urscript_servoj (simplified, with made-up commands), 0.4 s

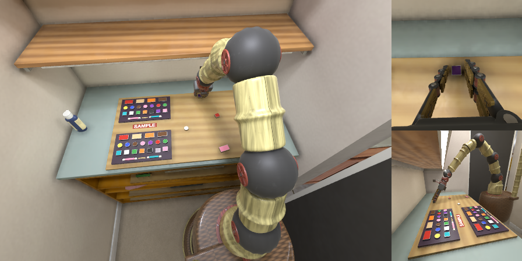R joints 4 24 19 97 -14 10 -162, 747 -59 43, 50 -8 -86, -15 -99 0, 38. Torso joints 152. Camera 46 172 780, 52 -15 -84, -28 -96 0
servoj([0.0662, 0.4211, 0.3275, 1.6851, -0.2443, 0.1796, -2.8282])
rq_move(182)
set_torso([0.152])

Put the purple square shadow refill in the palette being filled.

servoj([0.0662, 0.4232, 0.3293, 1.6839, -0.2474, 0.1781, -2.8249])
rq_move(211)
